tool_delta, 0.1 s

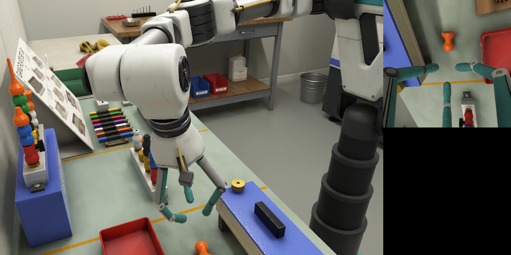R -3 423 472, 15 97 19, -94 8 32, 36, tips 0 -24 200, 21 12 200, -21 12 200. Base. Camera 510, -1 47 88, 100 1 0

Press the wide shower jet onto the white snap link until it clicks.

R521484519501497497501t500500500i500500500m500500500 B500500500
